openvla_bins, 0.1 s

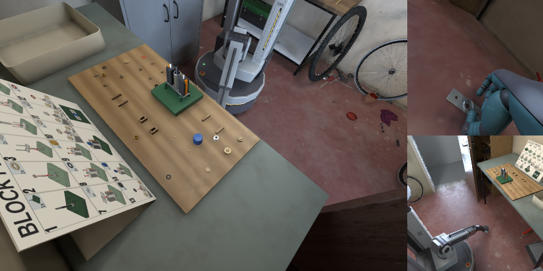R 25 108 1453, -12 53 84, -44 73 -52, 15, tips 17 24 104, 17 71 105, 7 36 86, -9 31 79, -18 32 70. Base. Camera 1325, 11 -49 -86

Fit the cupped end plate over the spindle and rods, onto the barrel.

128 130 131 128 128 128 41 128 128 128 128 128 128 128 128 128 128 128 128 128 128 128 128 128 128
